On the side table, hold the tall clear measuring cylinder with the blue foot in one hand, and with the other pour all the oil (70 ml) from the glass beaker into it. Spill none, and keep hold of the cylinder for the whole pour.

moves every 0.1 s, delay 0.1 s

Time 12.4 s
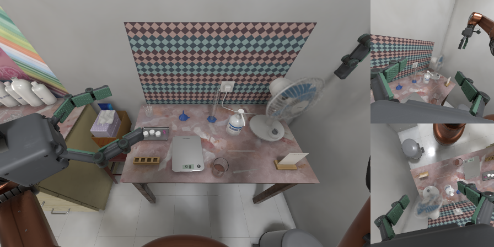C550 R606545326500600500400500500138e558522264 L467551306577507564563504423138e366614283

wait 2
R502501500500501499500
R504504500499502498500
R507507500498504496500
R510511501497506494500
R514513501497507492500
R517516500496509490500 L500499499
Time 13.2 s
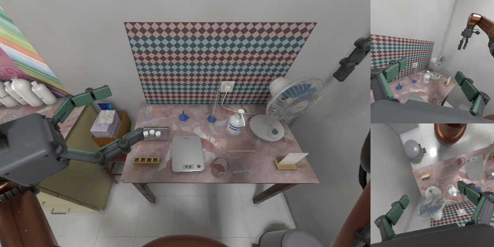C550 R608547326504600498400504504138e557523266 L467551306577507564563504423138e366614283

R520518498495510488500
R524520496494511485500
R527521493494513483500e477512515
R530520490493513480500e475514516
R532519486492514478500e473517518
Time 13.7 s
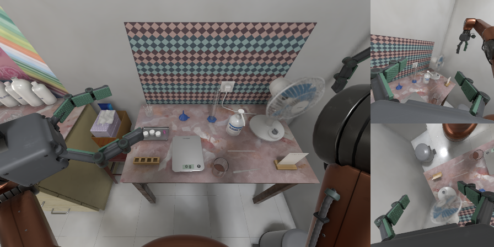C550 R616554326518598491403520516138e549527272 L467551306577507564563504423138e366614283

R533516483491514476500e470521520
R534513479491514474500e468525522
R534509474490514471500e465528522
R533504470490513469500
R530497467489511467500
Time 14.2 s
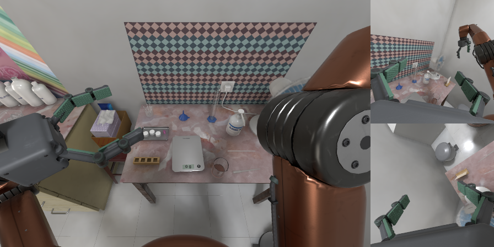C550 R631562318548583471423555531138e538535280 L467551306577507564564504423138e366614283

R526490465488510466500
R521484464487508465500
R515478464486506464500e459549518
R508472464484504463500
R502470466480502466500
